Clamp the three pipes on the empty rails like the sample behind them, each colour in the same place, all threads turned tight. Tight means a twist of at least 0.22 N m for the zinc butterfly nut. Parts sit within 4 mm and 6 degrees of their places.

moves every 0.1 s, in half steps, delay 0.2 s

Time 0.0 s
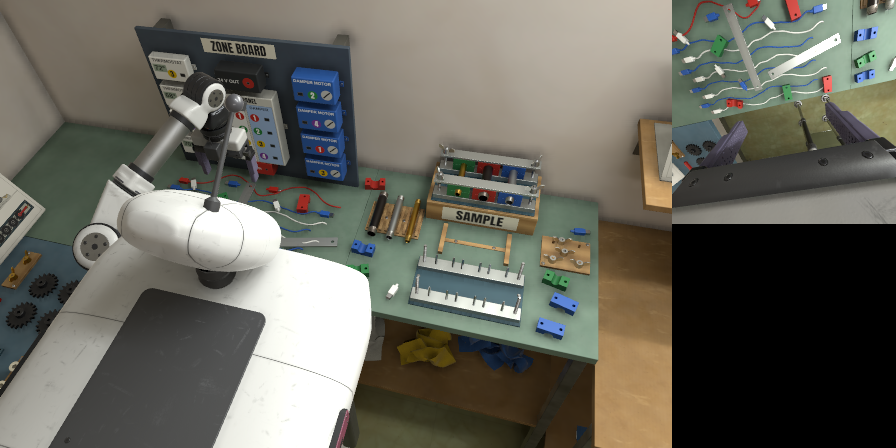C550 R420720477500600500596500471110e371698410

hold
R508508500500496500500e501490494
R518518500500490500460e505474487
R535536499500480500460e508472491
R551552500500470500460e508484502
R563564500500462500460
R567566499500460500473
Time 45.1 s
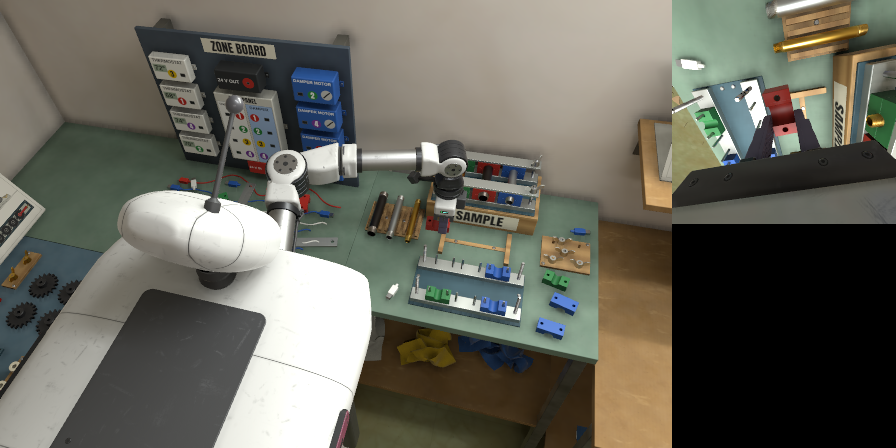C550 R549771468500600500525500597030e458711465

R567514430500504500500
R556524444498504498500
R536530464
R518528483500502500500
R505518495
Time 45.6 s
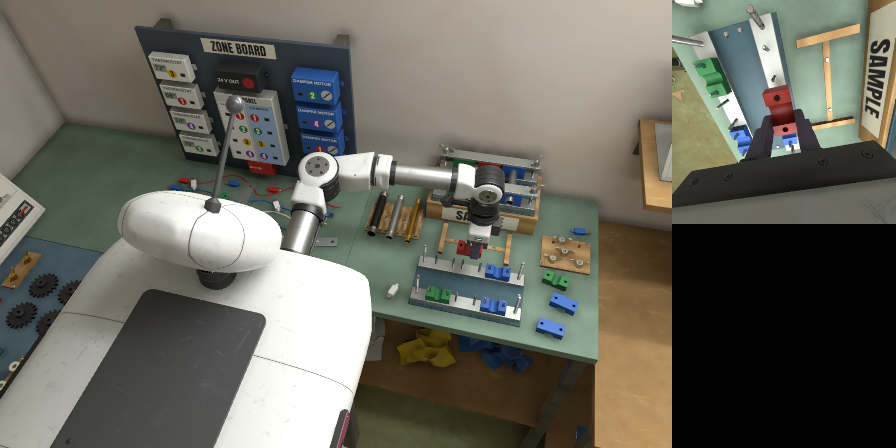C550 R564775451500600500529500596030e473713463

hold
hold
hold
R500506500500498498500
R502512500
R500516500
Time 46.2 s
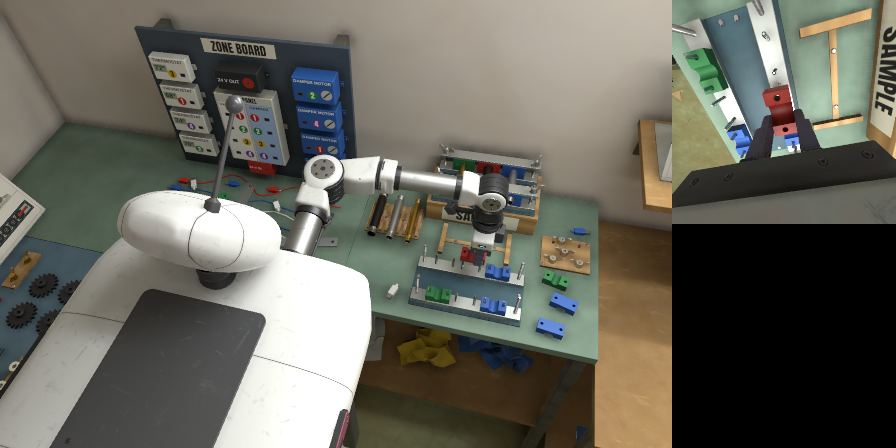C550 R565777450500600500529500596030e474714463

R500516500
R500516500
R500518500
R500524500
R500530500
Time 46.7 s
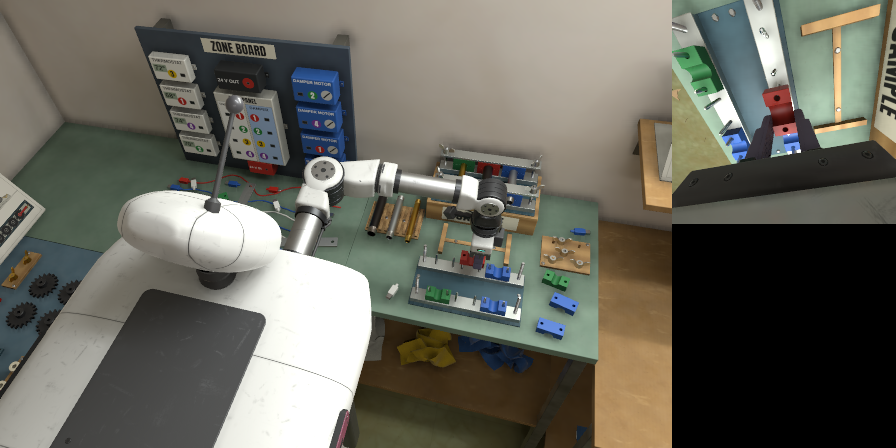C550 R565781451501600500528499596030e474716463

R500532500
R500530500
R500524500
R500516500
hold
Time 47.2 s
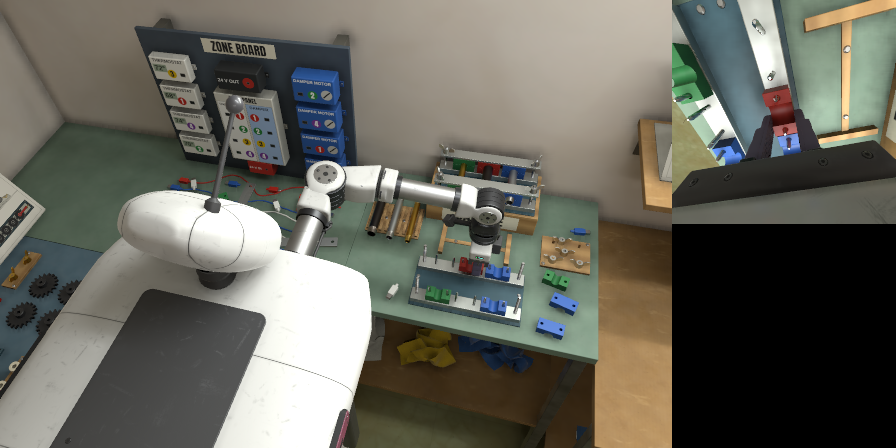C550 R565789451501600500528499596030e474720464

R500502500
hold
hold
R500502500500500500510
R500502500500500500508
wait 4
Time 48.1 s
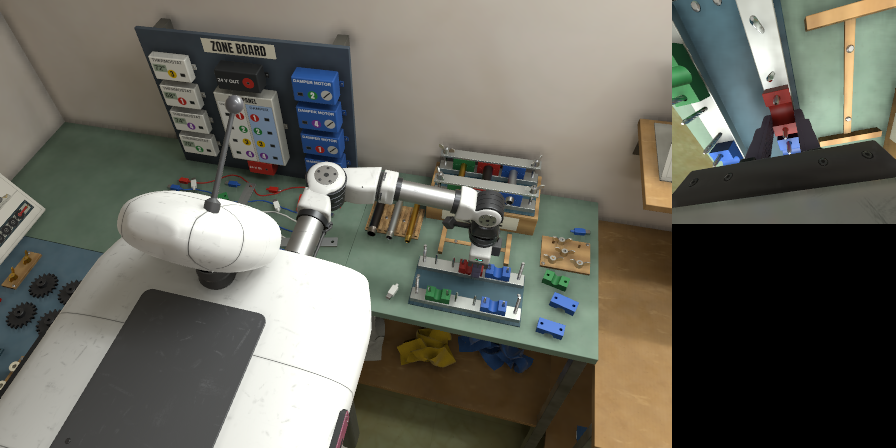C550 R565790451501600501528499596038e474720464

R500488500
R500470500e500494500
R496442499
R490416500
R468410506500502500509
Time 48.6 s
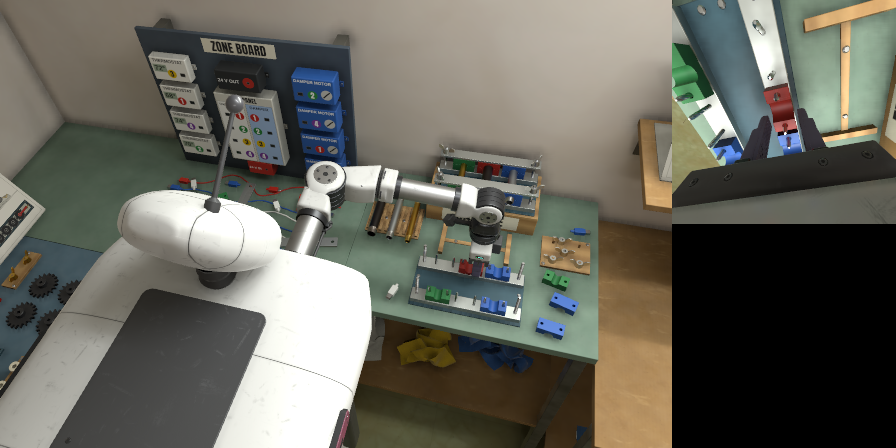C550 R564784451501600501528499596038e474718464

R435424512500504500500
R406452514500506500500
R391476515500506502500
R387494516498506502500
R384506518498506502500
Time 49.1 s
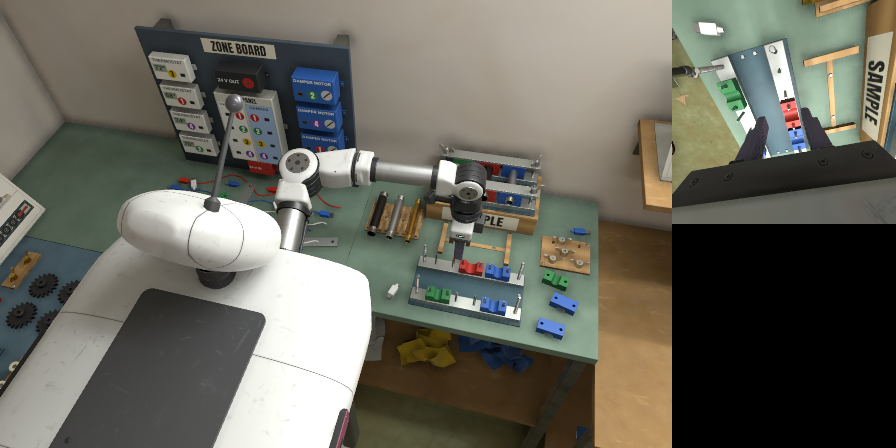C550 R547768453501600501532499595047e456709465

R384510518500506500500
R385510516500506500500
R385508516500506502500
R385508516500506502500
R384508518500506502500
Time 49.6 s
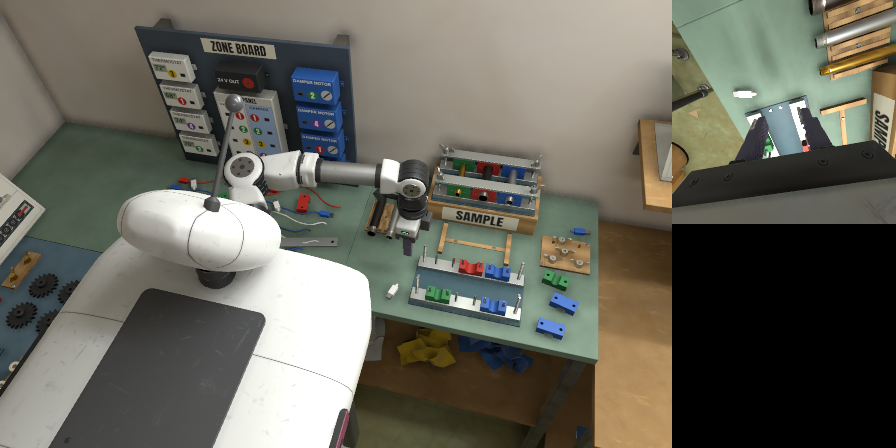C550 R518770458501600501537499593047e426710462

R385508516498506502500
R385508516498506502500
R385508516500506500500e396522437
R385506516500506500500
R385506516500506502500
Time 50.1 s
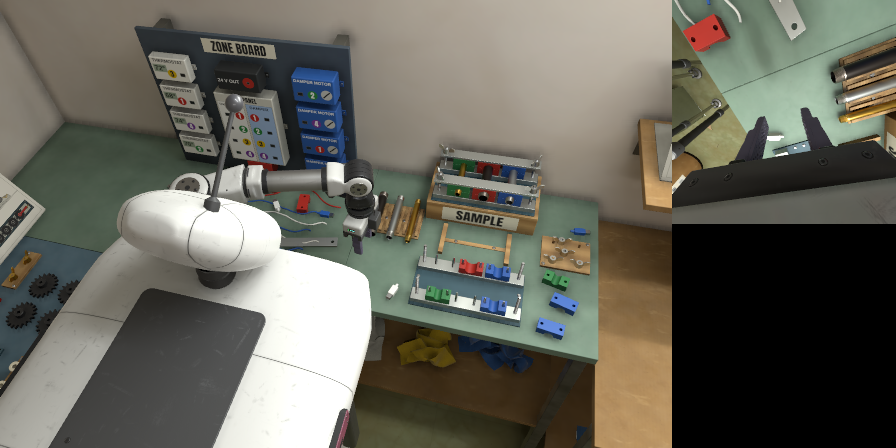C550 R488772463501600500542499591047e397714449

R384508518500506502500
R384508518500506502500
R385508516500506500500
R387508516500506500500
R387508516500506502500
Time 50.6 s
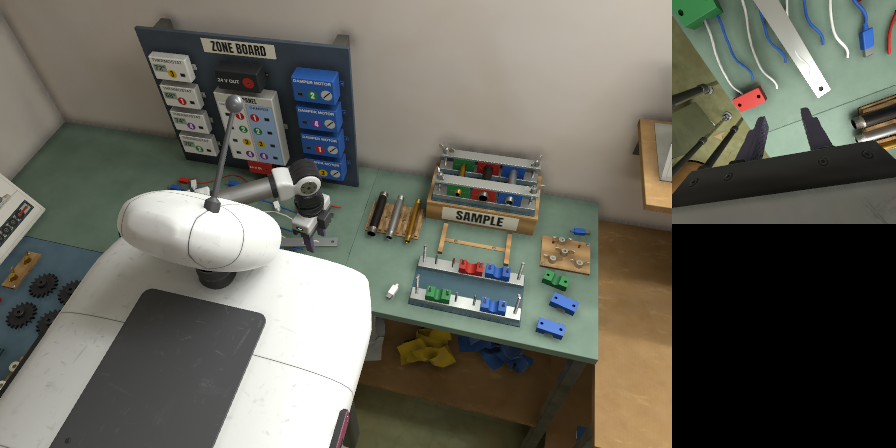C550 R458773467501600500547500588047e376718428

R384508518500506502500
R385508516500506502500
R385506516500506500500
R387506516500506500500
R386508518500506502500
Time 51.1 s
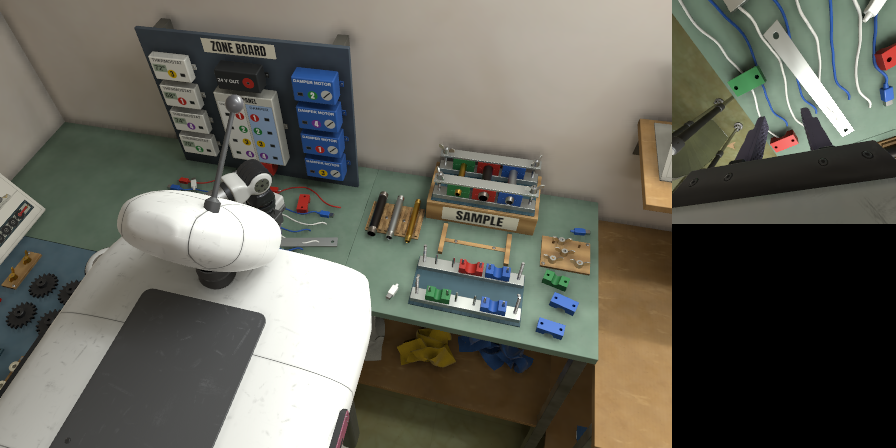C550 R429775472501600500552500586047e364722407

R386508518500508502500
R385508516
R385506516502506500500e490516457
R385506516502506500500
R387508516500508502500
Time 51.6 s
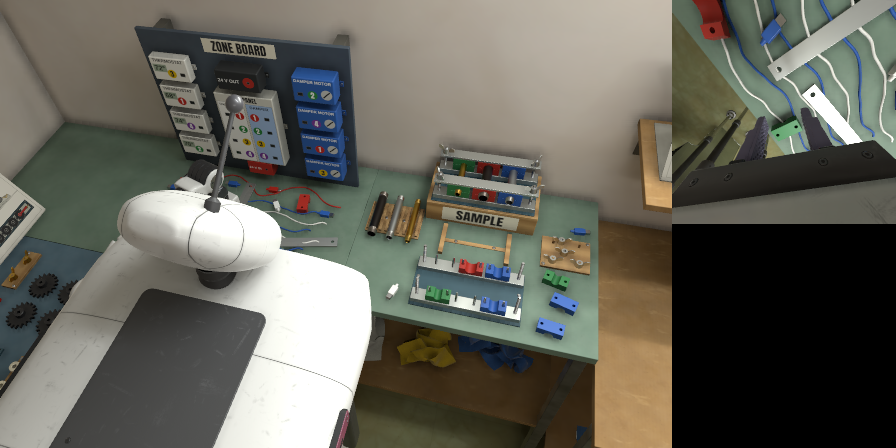C550 R399777477500600500556500583047e361725394

R384512518500506502500
R391514517500506502500
R401518515502504500500
R426524512502504500500
R454526507
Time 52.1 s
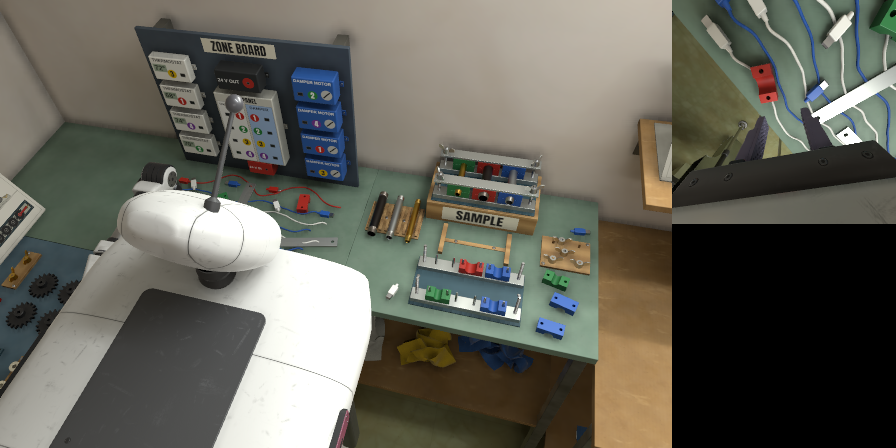C550 R371780481500600500561500579047e360727391

R479520504500502502500
R493510503
hold
R500500500
hold
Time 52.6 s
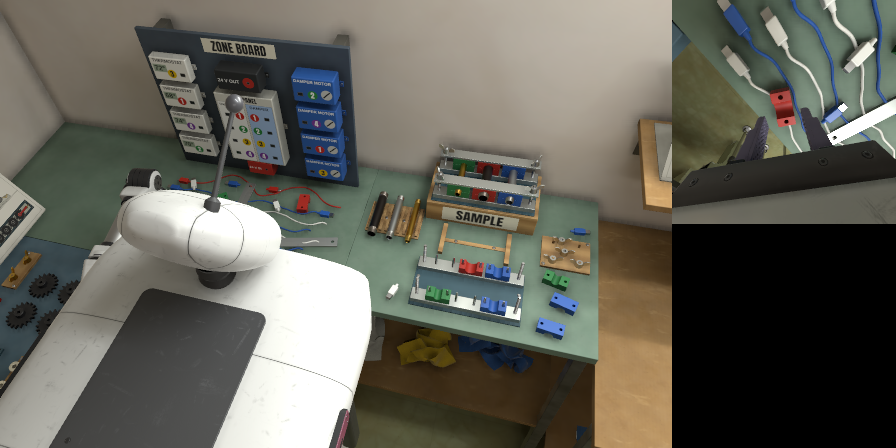C550 R365784482500600500562500578047e360728391

R500506500
R500518500500502500500
R500532500
R500540500500502500500
R500538500
R500532500
